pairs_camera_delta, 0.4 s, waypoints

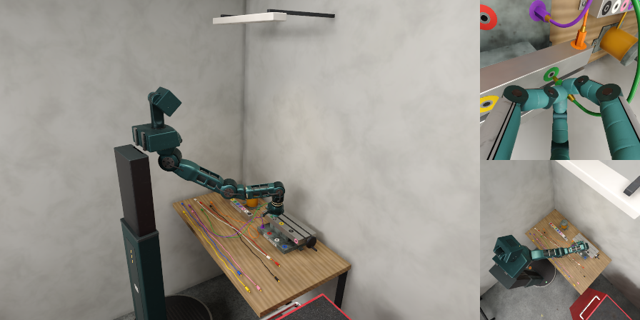R 197 315 1791, -4 41 91, -1 -91 41, 0, tips 0 1 144, 9 5 150, -9 5 150. Base. Camera 1940, 2 -93 -37

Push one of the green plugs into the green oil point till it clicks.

position x=+0 y=+7 z=+4 rotation rx=-0.3 ry=+0.0 rz=-0.1 grip=+43 thumb thumb_x=+0 thumb_y=+21 thumb_z=-17 index index_x=-39 index_y=-23 index_z=-43 middle middle_x=+38 middle_y=-22 middle_z=-42
